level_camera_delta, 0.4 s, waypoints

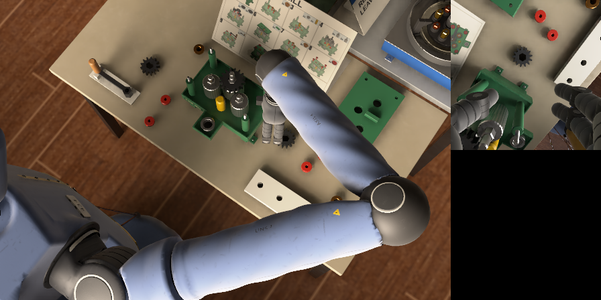R 58 1529 524, -1 100 0, -10 0 -100, 77, tips 0 -50 177, 15 50 179, -15 49 178. Base. Camera 2509, -5 96 28, 100 5 0

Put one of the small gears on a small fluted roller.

R545656511500475499501t500500500i500500500m500500500 B500500499
